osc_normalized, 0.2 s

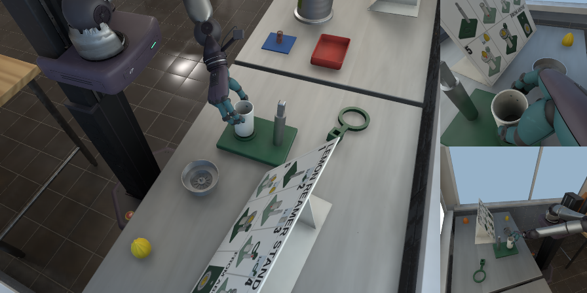R 458 16 117, 61 0 -79, -1 -100 0, 48, tips 15 15 124, 24 78 125, 6 79 125, -10 43 56, -22 42 50. Base. Camera 673 -529 760, -29 52 -81, 92 38 -9

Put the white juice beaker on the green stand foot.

[0.002, 0.003, -0.037, 0.000, 0.000, 0.000, 0.30, 0.000, 0.000, 0.000, 0.000, 0.000, 0.000, 0.000, 0.000, 0.000, 0.000, 0.000, 0.000, 0.000, 0.000, 0.000, 0.000, 0.000, 0.000]
